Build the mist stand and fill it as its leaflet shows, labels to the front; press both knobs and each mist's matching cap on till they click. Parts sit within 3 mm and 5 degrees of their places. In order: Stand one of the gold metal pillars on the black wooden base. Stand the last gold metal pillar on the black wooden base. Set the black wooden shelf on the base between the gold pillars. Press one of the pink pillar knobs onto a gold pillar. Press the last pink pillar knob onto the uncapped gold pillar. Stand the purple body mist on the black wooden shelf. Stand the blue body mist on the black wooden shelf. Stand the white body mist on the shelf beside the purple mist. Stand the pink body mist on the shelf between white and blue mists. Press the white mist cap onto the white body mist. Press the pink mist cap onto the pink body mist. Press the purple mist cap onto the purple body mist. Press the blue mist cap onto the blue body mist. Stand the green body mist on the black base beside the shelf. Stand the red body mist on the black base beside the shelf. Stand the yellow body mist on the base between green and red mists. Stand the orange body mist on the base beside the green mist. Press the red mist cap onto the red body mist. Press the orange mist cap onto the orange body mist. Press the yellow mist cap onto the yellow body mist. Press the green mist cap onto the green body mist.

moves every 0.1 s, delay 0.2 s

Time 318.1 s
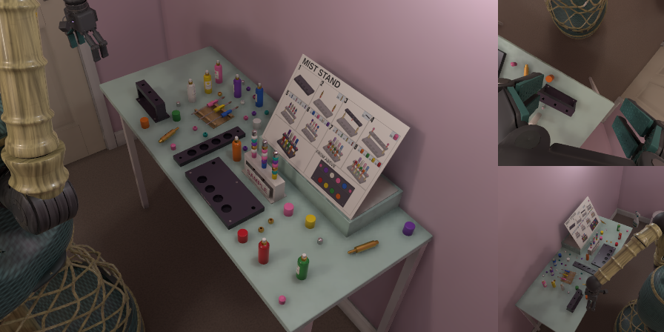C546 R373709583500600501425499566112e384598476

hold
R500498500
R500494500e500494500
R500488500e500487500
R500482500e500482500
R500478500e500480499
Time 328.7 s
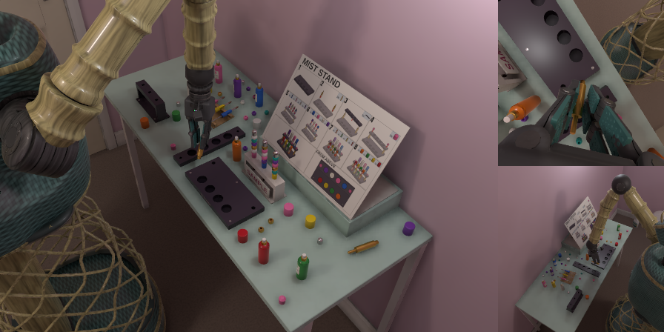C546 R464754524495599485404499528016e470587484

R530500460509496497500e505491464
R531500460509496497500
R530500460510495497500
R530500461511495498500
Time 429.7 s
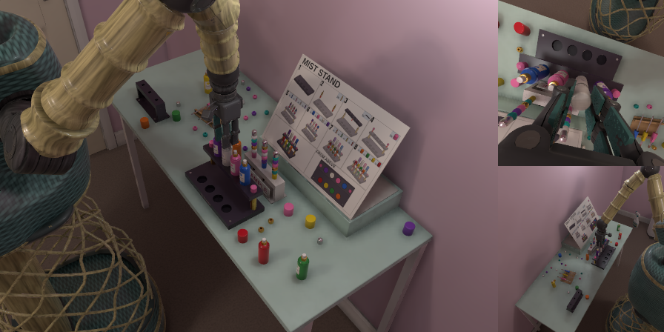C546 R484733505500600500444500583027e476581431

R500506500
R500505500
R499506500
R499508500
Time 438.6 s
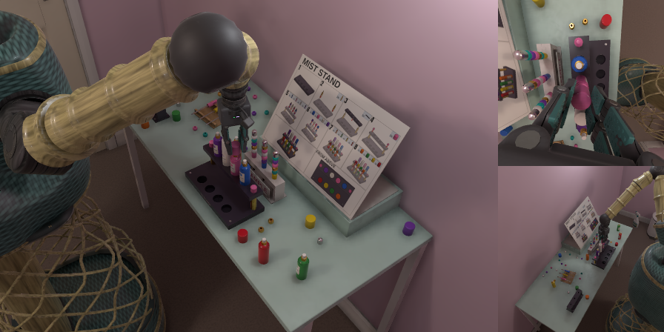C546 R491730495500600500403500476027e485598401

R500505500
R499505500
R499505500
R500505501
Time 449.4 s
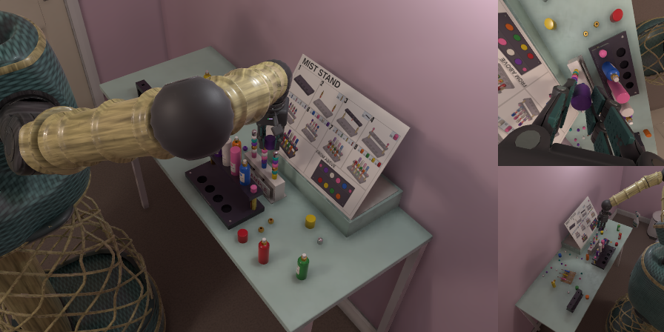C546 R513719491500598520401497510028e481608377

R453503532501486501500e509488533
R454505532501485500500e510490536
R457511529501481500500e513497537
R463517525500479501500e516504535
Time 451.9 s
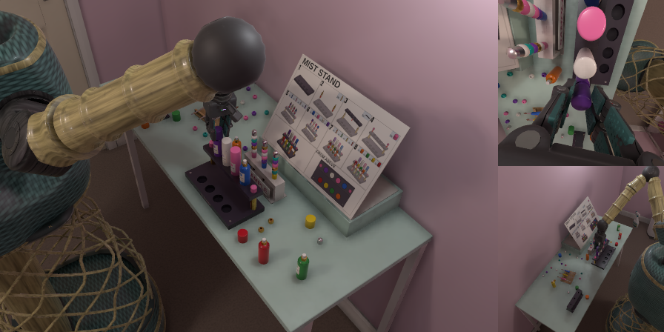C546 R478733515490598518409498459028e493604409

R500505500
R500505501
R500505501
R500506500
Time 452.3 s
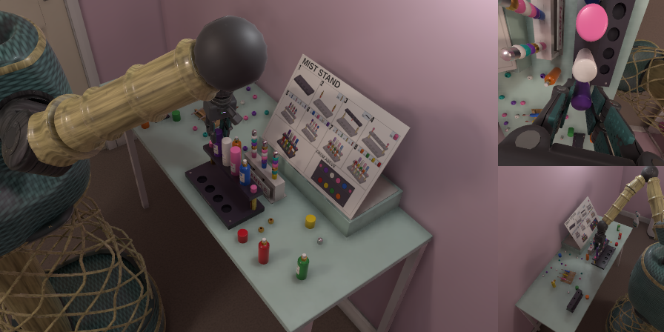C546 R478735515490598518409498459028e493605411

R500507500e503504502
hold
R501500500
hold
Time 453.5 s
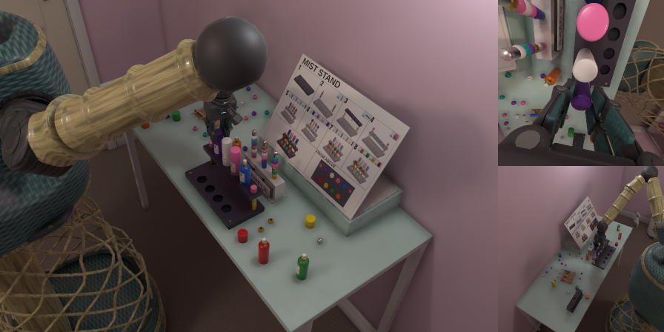C546 R478736515490598517409498459028e493605411

hold
R500500501500500500514
R500500501500500500508
R499500500
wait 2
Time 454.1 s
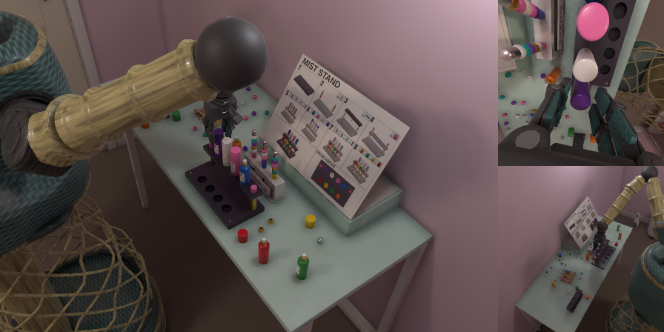C546 R478736515490598517409498459042e494605411

hold
R502491503500502500500
R504476507500506499500
R511471517499510499505
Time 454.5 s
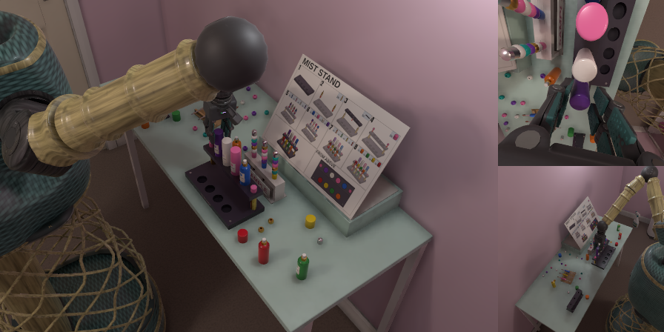C546 R478735515490598517409498459036e493605411

R520479531499512499500e498490522
R528491543499512500500
R531499545499512500500
R530500545500513499500e504499544
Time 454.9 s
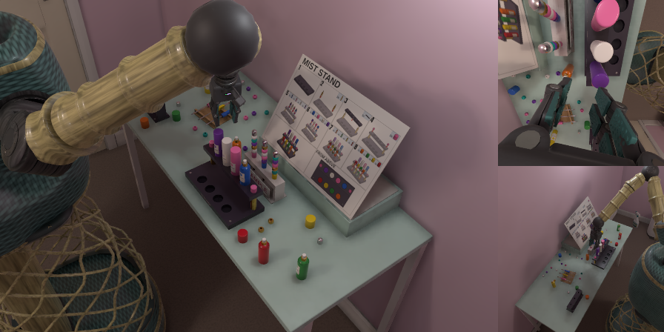C546 R484725525494598518404499474041e491600414

R529499545500513499500e504502543
R530500545500513499500e503503544
R531502545500513499500e502504544
R531505545500513499504e502507545
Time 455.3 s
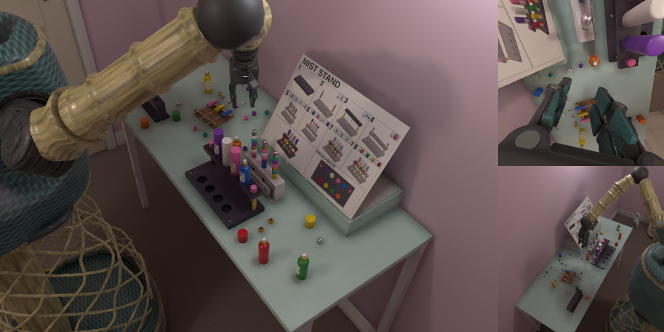C546 R498725544497598517400499493041e493600434

R530507544500514499500e501509546
R528513542500515498503e500511548
R528521541500517498500e500515550
R525530537499518499500
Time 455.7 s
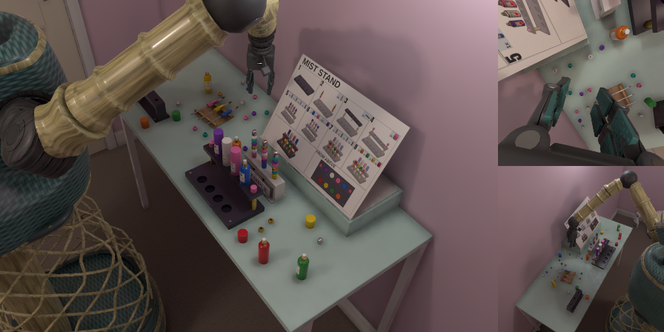C546 R512727563501599516401499514045e494603453

R522537531499518499500
R517544524500518499503
R512548517500517499500e499526540
R508547510499515499500e499525534
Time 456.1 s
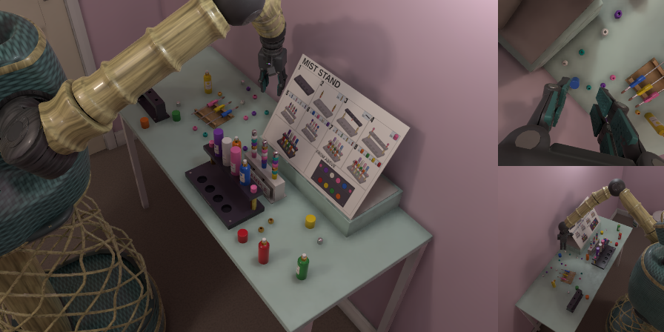C546 R522741578505599513408500539045e494612475

R504542505500512499500e498521528
R501530501500508499500e497513518
R500513499e498505508
Re499500502
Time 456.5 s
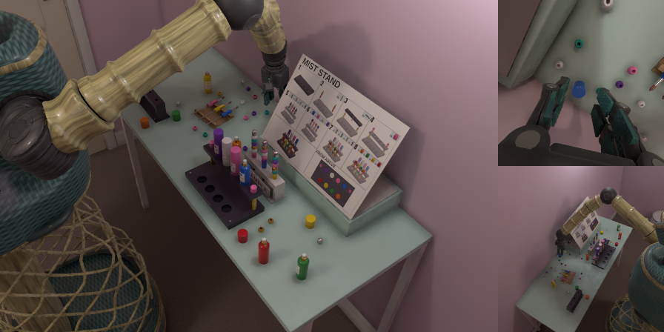C546 R525761583508599510418500557047e494623490

hold
R499500500
hold
hold
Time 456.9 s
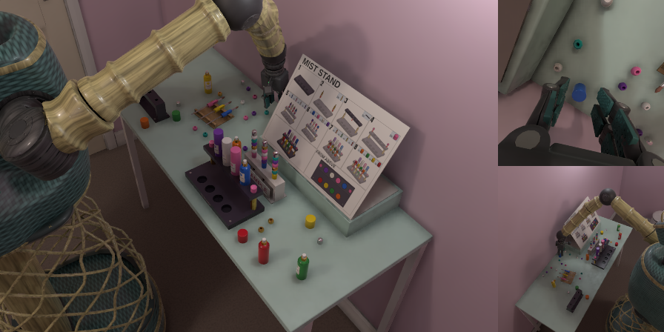C546 R525762582509599510419501559047e494624492

R499499500
hold
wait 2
R505513507500500500496
R509526513500500500493
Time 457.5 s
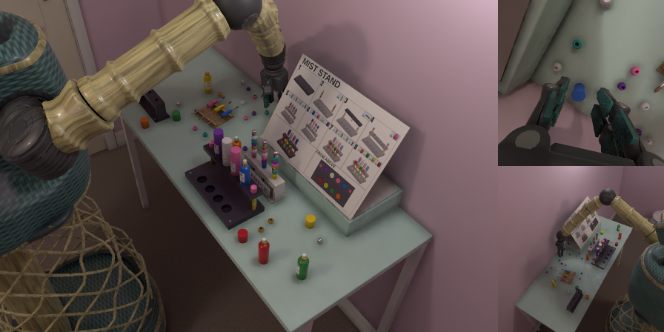C546 R525762583509599510419501558047e493624493

R508531511e505527513
R505524506e504520508
R501512501e502510504
Re500502501
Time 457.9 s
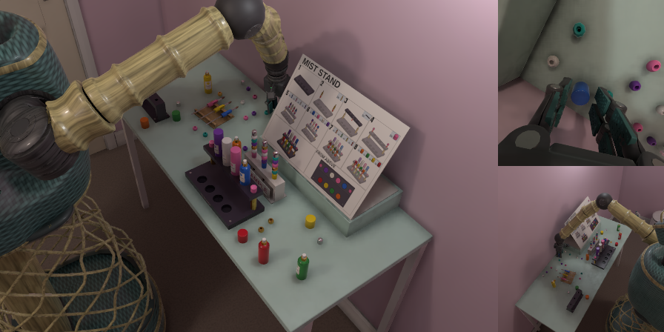C546 R528772587508599510419501558040e495632497

R500500500
hold
R500500500500500500460
hold
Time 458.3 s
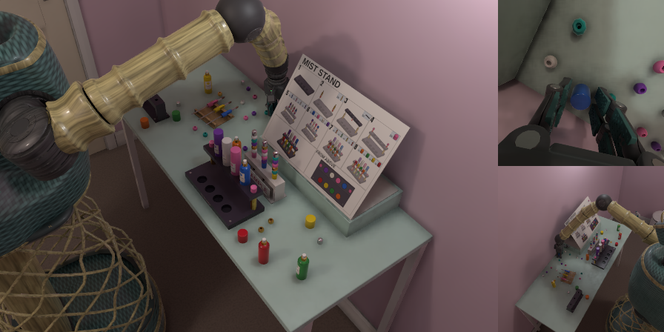C546 R529774587509599510419501558040e496635498

hold
hold
hold
hold
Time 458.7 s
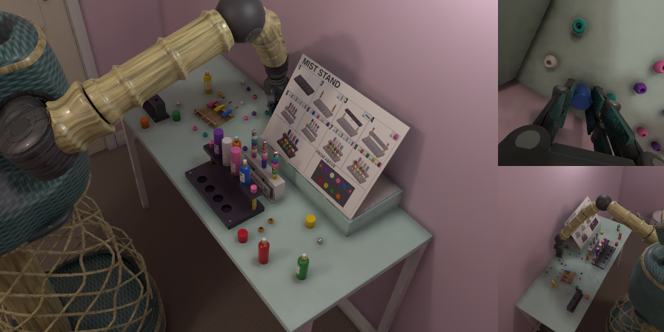C546 R529774587509599510419501558027e496635498

R499482500500499500500
R499463499500497500500
R499451497500495500500e499472479
R499449495500493500500e500473475
R499449493500492500500e499472473
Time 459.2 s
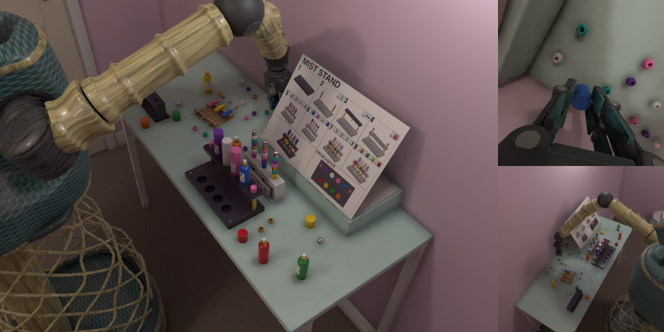C546 R528764586509599511417501556027e495630495

R497449490499492501500e498472472
R495449487499492501500e498473470
R494451483500492500500e498474467
R494454478500491500500
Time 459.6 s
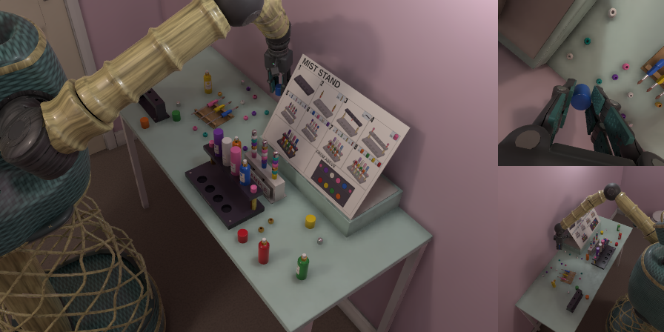C546 R527741583507599512411501546027e494617484

R493457473499491501500
R491461468499490501500
R489465463500490501500e498481452
R488471458500490501500e499485448
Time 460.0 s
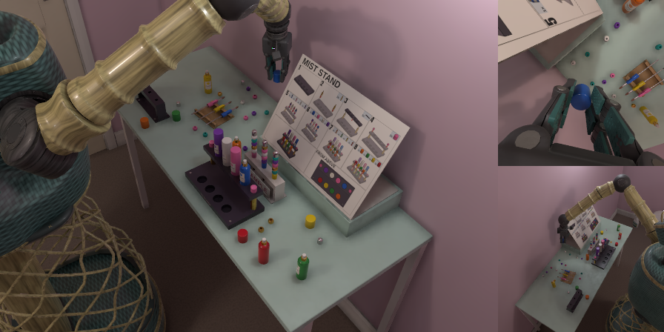C546 R524721572506599513406501534027e492605468

R487477454499490501500e498487448
R486483452499491500500e496490448
R485488452499491500500
R485493451499492501500
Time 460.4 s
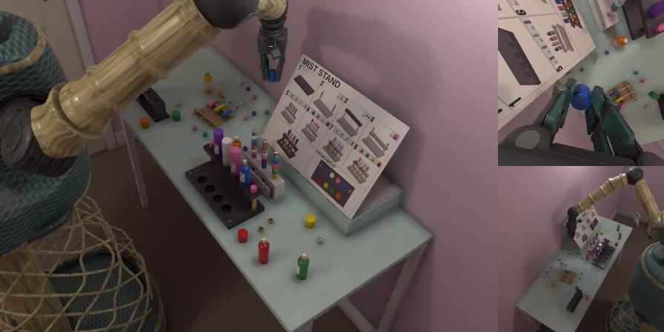C546 R518710553504599514402501519027e491597446

R486497449499493501500
R486501449499494501500e495502448
R485502449499494501500e494505448
R485504449499494501500e492507448
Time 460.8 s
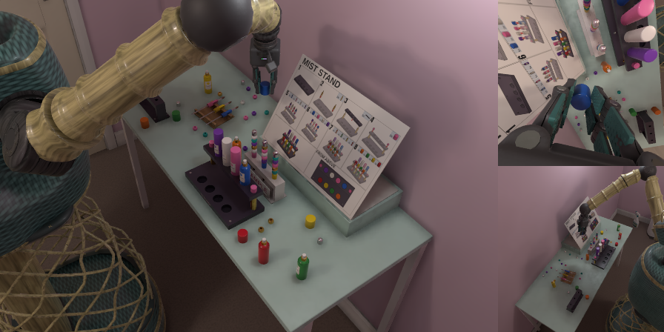C546 R512707532502599514400501507027e488594423

R485505449499494500500e490510448
R485508450499494500500e490513449
R485511450499493501500e490517449
R486516452499491501500e491521451
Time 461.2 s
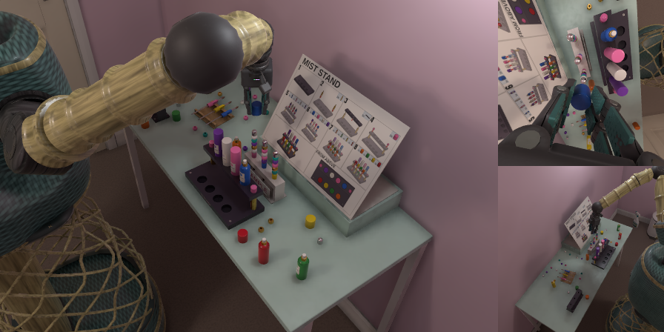C546 R505709510501599514400501498027e484597400

R487523455499490500500e493525455
R490531464499489500500e499526468
R493537475499489500500e505524482
R496534488499493500500e509516497
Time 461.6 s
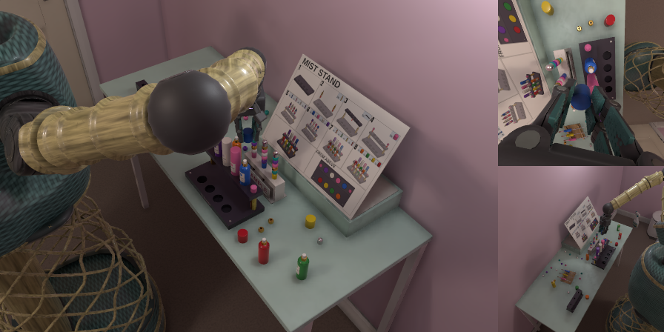C546 R499717490499599515401501484027e480607377

R498526497499497500500e509508505
R499513500
R499504500
hold
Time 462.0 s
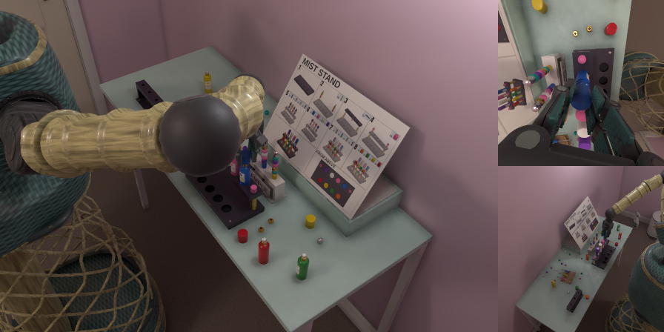C546 R498730485497599513403500475027e483614374

hold
hold
hold
hold
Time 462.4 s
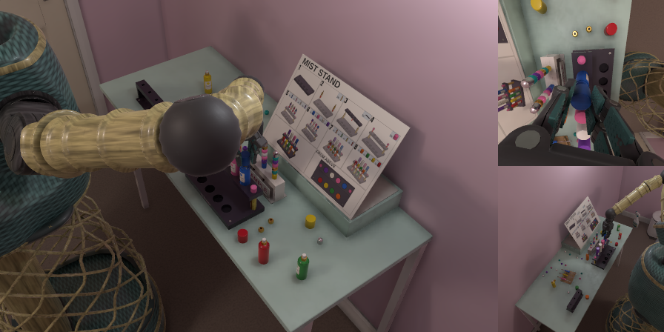C546 R498730485497599513403501475027e483614374

R500499501
hold
R500500501
hold
hold
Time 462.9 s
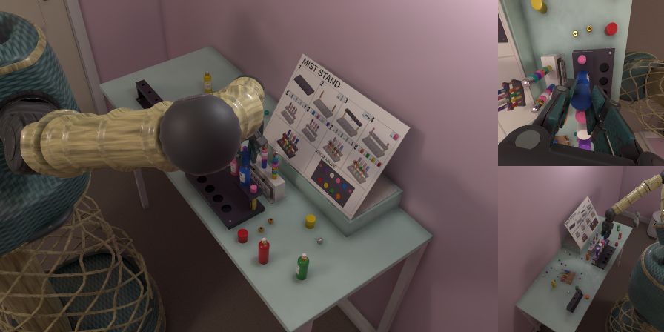C546 R498730485497599513403500475027e483614374

R499501501
R499503501
R499505500
R499505500
R500505500
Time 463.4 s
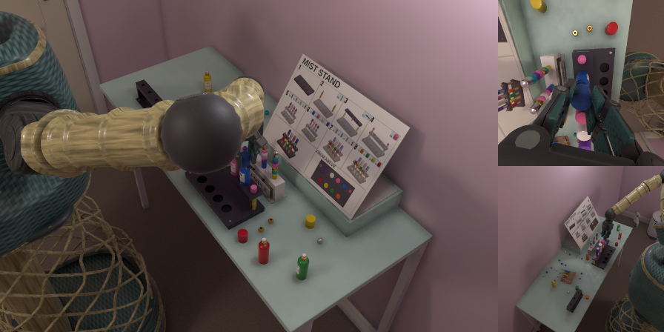C546 R498731485497599513403501475027e484614375

R500505501
R499505501
R499505500
R500505500
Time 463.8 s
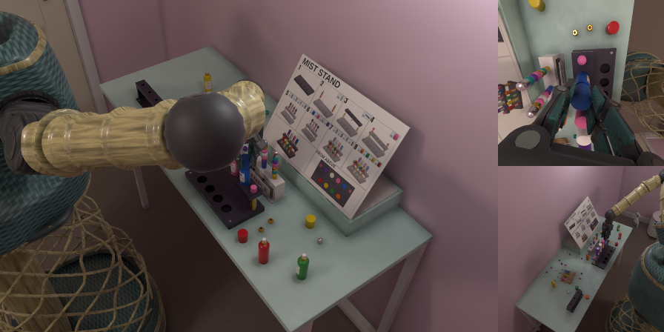C546 R498734486497599513403500475027e485615376

R500505500
R500505500
R500506500
R500508500
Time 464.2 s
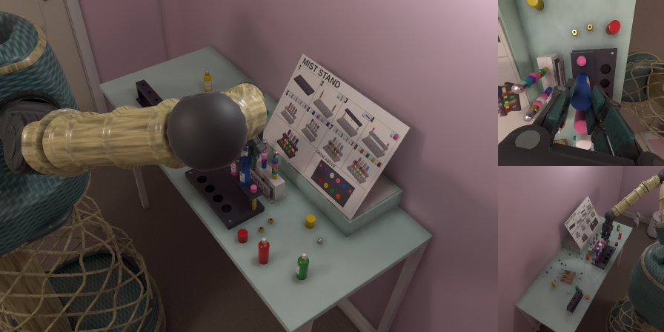C546 R498736485497599513403500475027e485615377

hold
R501500500
R500500500
hold
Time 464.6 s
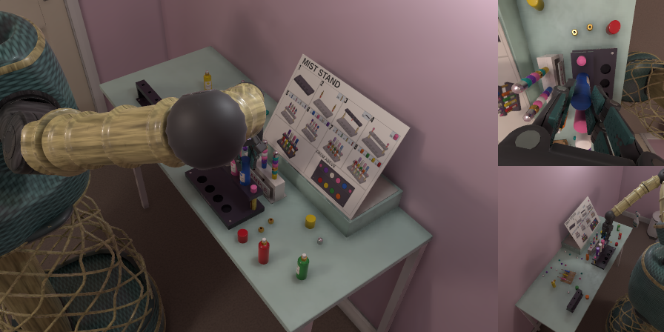C546 R498736485497599513403500475027e486615377

hold
hold
R500501501
R500501501500500500515
